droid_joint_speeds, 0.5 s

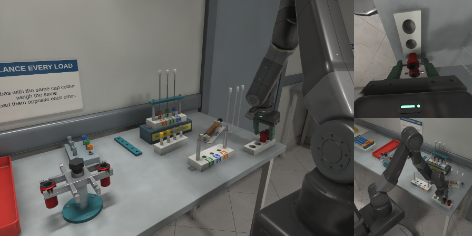R joints 21 44 108 -44 23 100, 456 -265 57, 6 -32 -95, 99 16 1, 57. Torso joints 456. Camera -81 495 443, 80 -49 -36, -51 -86 3

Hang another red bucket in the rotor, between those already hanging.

[-0.04, -0.18, -0.02, 0.28, 0.16, -0.29, 0.57, 0.000]
